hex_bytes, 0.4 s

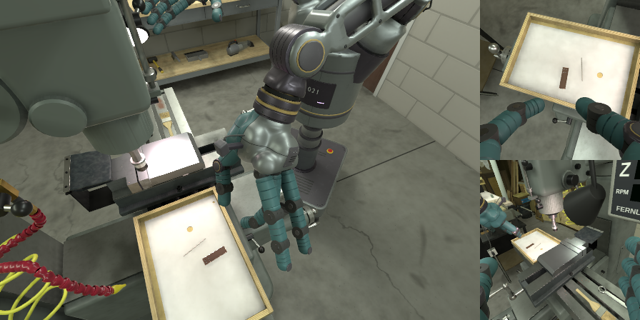R -187 305 849, -22 28 -93, -96 13 27, 202, tips 0 -119 232, 37 116 235, 0 116 235, -37 116 235. L -16 503 269, -32 87 -37, -66 7 75, 50, tips 0 40 232, 37 -164 207, 0 -38 235, -37 -165 206. Camera 1671, -1 77 63, 100 2 0

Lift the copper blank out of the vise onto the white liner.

8008028068008008000008008008008008008008008008008008008007E07F87A37FE7F57F4C05800800800800800800800800800800800800
